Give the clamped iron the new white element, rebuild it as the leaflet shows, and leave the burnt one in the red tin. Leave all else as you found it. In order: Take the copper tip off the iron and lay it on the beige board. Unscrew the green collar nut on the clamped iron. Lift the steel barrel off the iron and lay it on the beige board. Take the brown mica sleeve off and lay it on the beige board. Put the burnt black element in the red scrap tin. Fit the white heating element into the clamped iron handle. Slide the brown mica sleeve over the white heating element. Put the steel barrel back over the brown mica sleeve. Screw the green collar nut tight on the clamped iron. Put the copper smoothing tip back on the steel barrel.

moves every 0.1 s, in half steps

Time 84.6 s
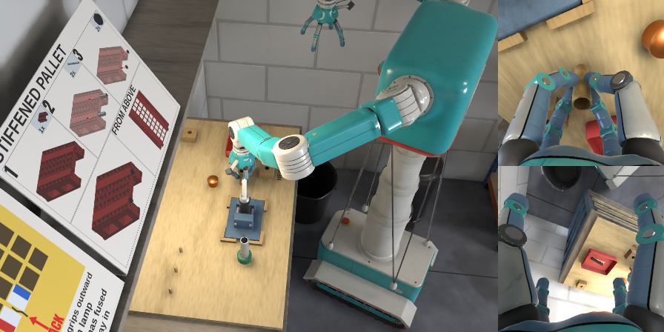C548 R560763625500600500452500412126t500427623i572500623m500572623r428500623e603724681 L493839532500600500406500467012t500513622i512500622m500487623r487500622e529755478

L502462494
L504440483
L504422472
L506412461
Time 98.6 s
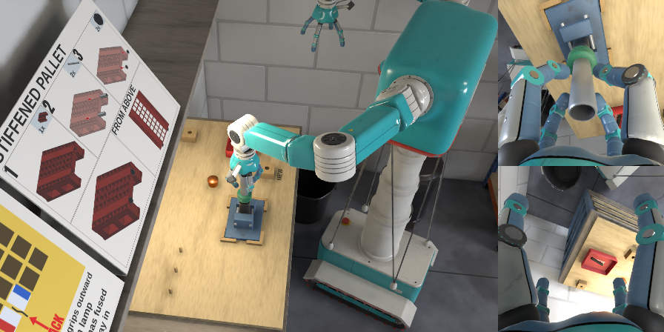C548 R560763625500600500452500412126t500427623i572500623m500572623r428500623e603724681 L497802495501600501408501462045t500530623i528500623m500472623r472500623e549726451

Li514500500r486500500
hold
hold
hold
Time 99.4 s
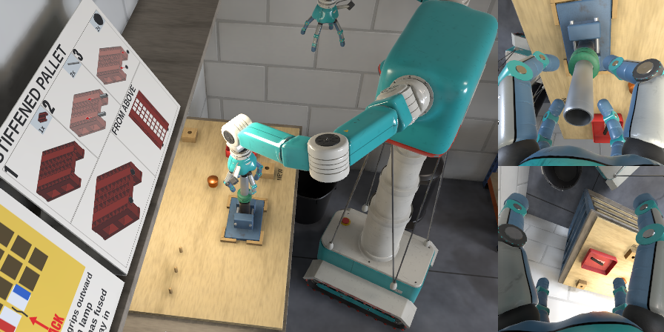C548 R560763625500600500452500412126t500427623i572500623m500572623r428500623e603724681 L497804495511599499420508441065t500539623i539500623m500461623r461500623e546728453

L497516498499430466500
L497516498503428463500
L498516496508430462500e475526524
L499518494514430464500e487526513
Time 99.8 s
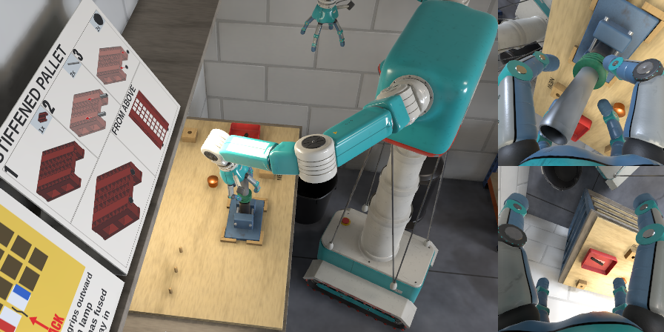C548 R560763625500600500452500412126t500427623i572500623m500572623r428500623e603724681 L496808495535592516467528410065t500539623i539500623m500461623r461500623e540735459

L499518494515428469500e497526501
L502518494518426473500
L502518494520424480500
L504518493520422487500
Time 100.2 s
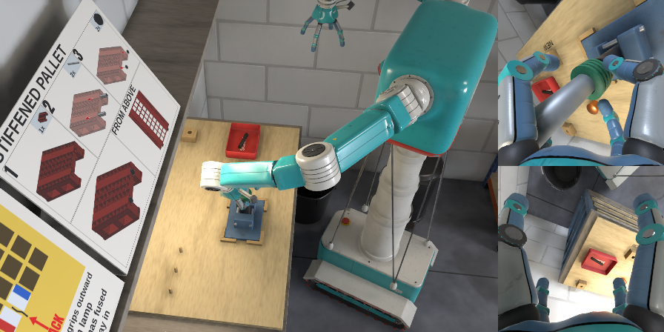C548 R560763625500600500452500412126t500427623i572500623m500572623r428500623e603724681 L495813494533581549527542413065t500539623i539500623m500461623r461500623e541740457

L505518496514422493500
L505516496508422498500
L506514499504428501500
L506510499502442501500
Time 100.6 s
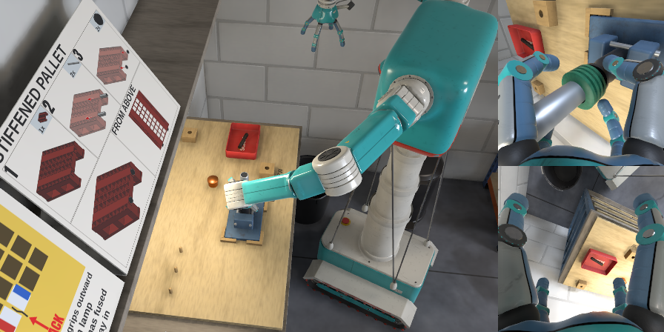C548 R560763625500600500452500412126t500427623i572500623m500572623r428500623e603724681 L496817494501578563569545443065t500539623i539500623m500461623r461500623e551734448

L503506499500464500500
L501502498500484500500
hold
hold
hold
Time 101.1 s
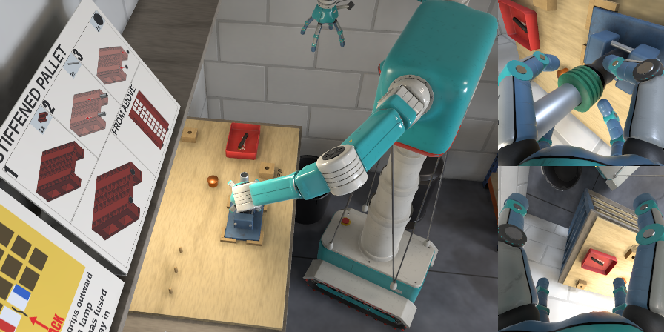C548 R560763625500600500452500412126t500427623i572500623m500572623r428500623e603724681 L495818494494578563575545452065t500539623i539500623m500461623r461500623e553732447

L503494499500504500500t500492500i492500500m500508500r508500500
L503492499500508500500t500489500i488500500m500512500r512500500
L502496501500510500500t500489500i488500500m500512500r511500500
L502500501500512500500t500494500i495500500m500506500r505500500
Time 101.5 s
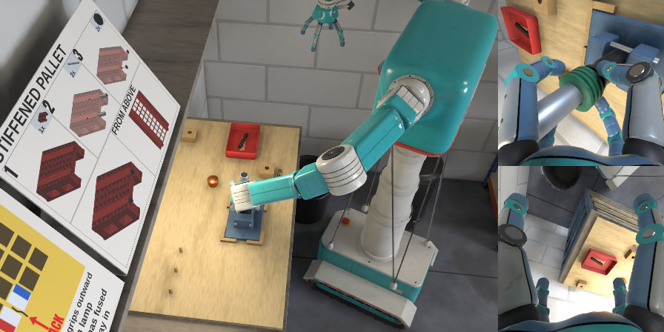C548 R560763625500600500452500412126t500427623i572500623m500572623r428500623e603724681 L496817494496578563574545449049t500531623i531500623m500469623r469500623e553732447

L500498500500522500500t500497499i494500498m500506498r506500498
L497498501500540500500t500494498i489500496m500511496r511500497
L496498502500562500500t500491497i486500495m500515495r514500495
L495496504500582500500m500513495
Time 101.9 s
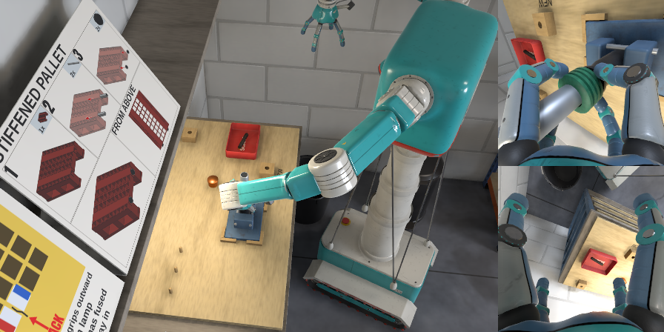C548 R560763625500600500452500412126t500427623i572500623m500572623r428500623e603724681 L496818494516578561554545429041t500527622i527500623m500473623r472500622e548739451

L496496507500592500500
L494496508499596502500
L496496509499598502500
L499494512500598500500
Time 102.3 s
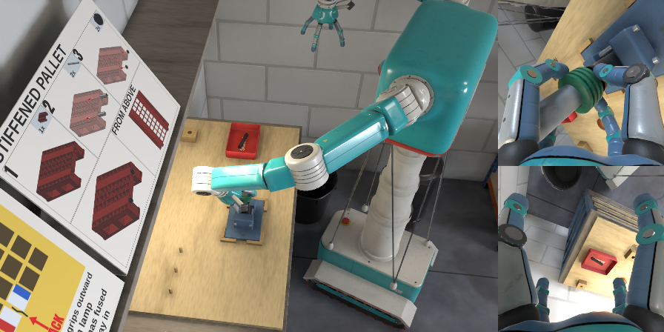C548 R560763625500600500452500412126t500427623i572500623m500572623r428500623e603724681 L496818494552578535494544410040t500527622i526500623m500473622r473500622e534750467

L501494513500598500500
L503494514500598500500
L504492515502598501500
L504494515503598499500
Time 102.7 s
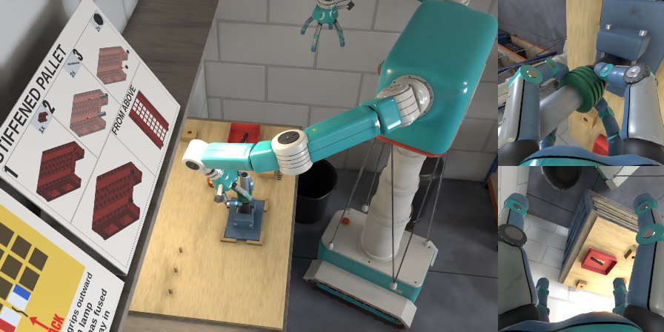C548 R560763625500600500452500412126t500427623i572500623m500572623r428500623e603724681 L496818495562578491436544437041t500528623i527500623m500474622r473500622e527751479

L506494516501600498500m500510497r512500496
L509492515500600500500e495472504
L509492515503598499500
L510492514503598499500
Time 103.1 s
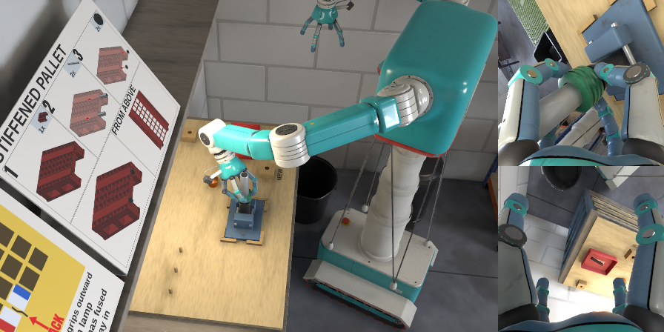C548 R560763625501600500452500412126t500427623i572500623m500572623r428500623e603724681 L497819495540577451410544496040t500528623i528500623m500474622r474500622e526746481

L511490512503600499500i486501494r510501497
L512490510501600498500
L512492508500598500500
L513492506500598500500
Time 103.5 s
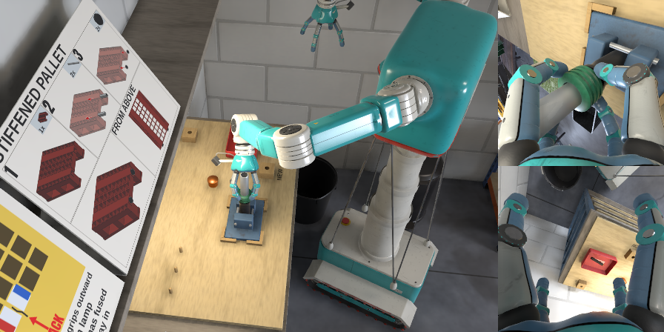C548 R560763625501600500452500412126t500427623i572500623m500572623r428500623e603724681 L497819494497577437432545558041t500528623i528500623m500473623r473500622e529741474

L512492503500598500500
L511492502500598500500i485501494m501511496r511501496
L510492499500600500500
L508492498500600500500i486501494m501512495r511501496
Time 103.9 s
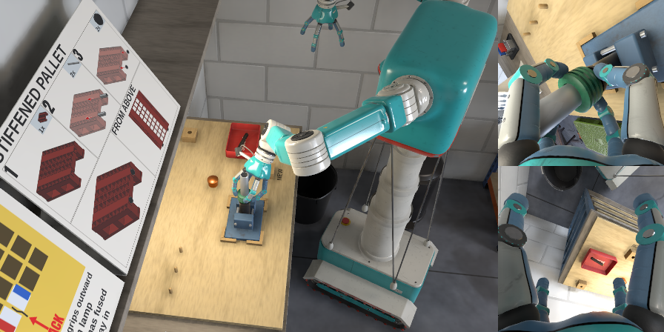C548 R560763625501600500452500412126t500427623i572500623m500572623r428500623e603724681 L497819494455577456489545589041t500527623i527500623m500473623r473500622e537735462

L507490497498598499500
L505492496498594499500
L505492496499568502500t500492497i486501495m501512496r512501496
L504492498499540502500i487501495m501512496r513501496
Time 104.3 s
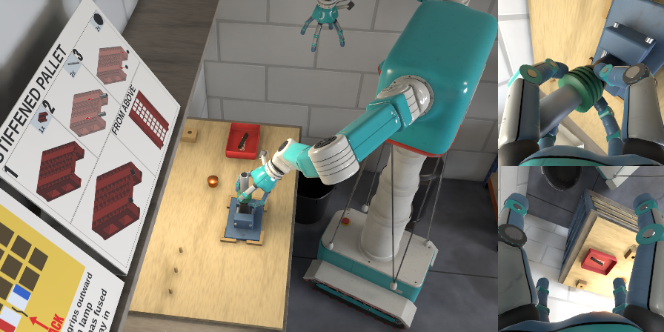C548 R560763625500600500452500412126t500427623i572500623m500572623r428500623e603724681 L497819494438578489542544579041t500527623i527500623m500473623r472500622e549727451

L504492498500526500500
L504492498500524500500
L502494497500522500500
L502494497500522500500e524502482
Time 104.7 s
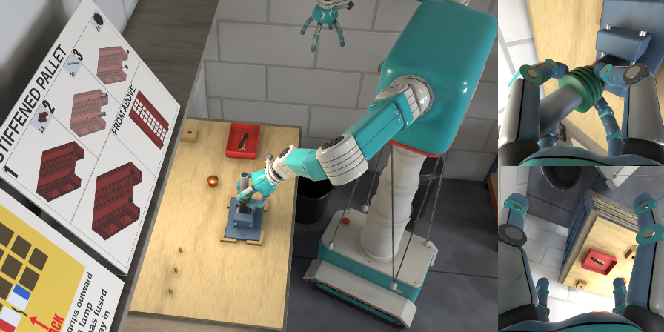C548 R560763625500600500452500412126t500427623i572500623m500572623r428500623e603724681 L497819494438578504559544568041t500527623i527500623m500473623r472500622e553725448

L502494497501524503500
L502494494501528503500
L502494494499528502500
L500494493499528502500i487501494m501512495r512501496e523498487
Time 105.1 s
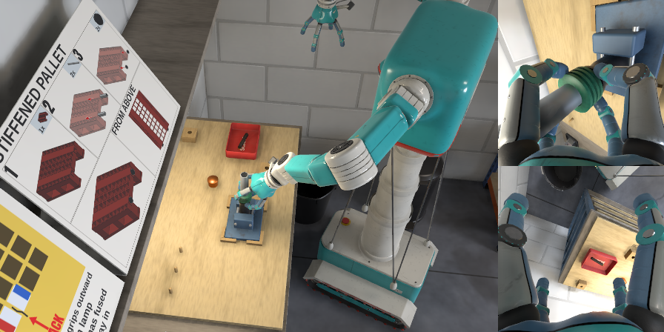C548 R560763625500600500452500412126t500427623i572500623m500572623r428500623e603724681 L497819494440578514570544556041t500527623i527500623m500473623r473500622e558725445

L501494491501522503500i487501494m501512495r512501496
Li487501495m501512496r512501496
L502494494499504502500i486501494m501512495r511501496
Li486501495m501512496r511501497
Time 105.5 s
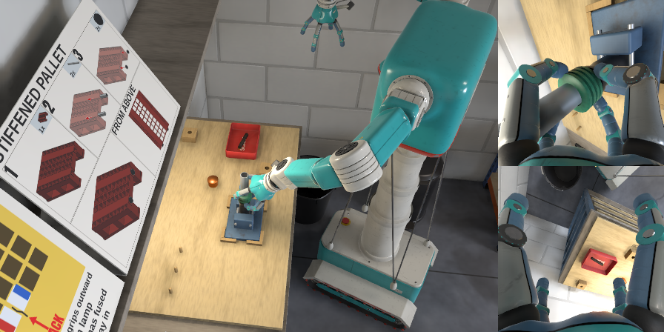C548 R560763625500600500452500412126t500427623i572500623m500572623r428500623e603724681 L497819494442578523577544547041t500527623i528500623m500473623r473500622e560725444

Li486501495m501512496r510501497
L501494496499500502500t500496498i493501498m501506498r505501498
L501494498499502502500t500501500i501500500m500500499r500500499
Lt500502500i502500500m500498500r499500500
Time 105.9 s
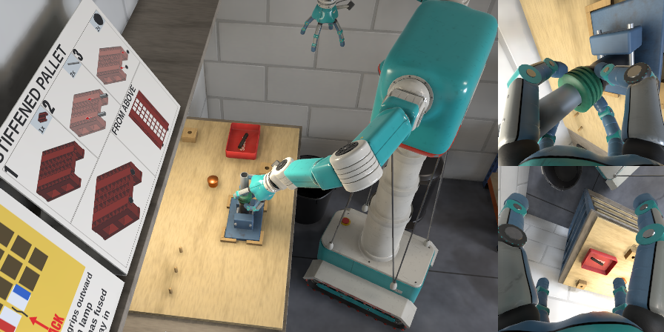C548 R560763625500600500452500412126t500427623i572500623m500572623r428500623e603724681 L497819494442578523577544545044t500529623i529500623m500471623r472500622e560725444

L501494498500496500500t500503500i503500500m500497500r498500500
L502494501500482500500t500503500i503500500m500496500r496500500
L502496504502462501500t500509500i509500500m500491500r490500500
L503496507502440501500
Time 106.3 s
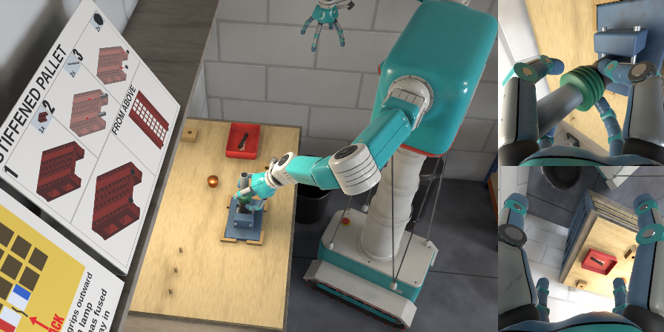C548 R560763625500600500452500412126t500427623i572500623m500572623r428500623e603724681 L497818494438578511566544560056t500535623i535500623m500466623r466500623e560727443

L506496506503420499500
L504496508501408498500m500497500e460600521
L504498508501400498500e448616542
L502496508500396500500e443614561
